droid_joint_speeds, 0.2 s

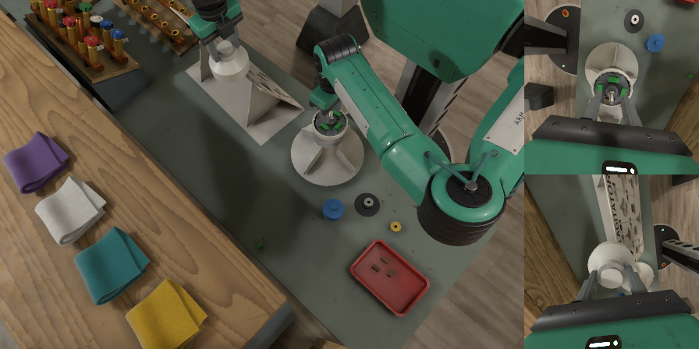R joints 112 68 -99 125 -76 94 -28, 446 -312 363, -1 1 -100, -100 8 1, 51. L joints 96 9 -97 122 -89 82 26, 349 -50 251, 0 0 -100, 100 6 0, 37. Torso joints 658. Camera 757 266 1076, -19 -35 -92, -72 68 -11

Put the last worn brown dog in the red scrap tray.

[0.00, -0.01, 0.00, 0.00, 0.00, 0.00, 0.02, 0.62, -0.02, -0.21, 0.02, -0.20, 0.01, 0.01, 0.01, 0.69, 0.000]
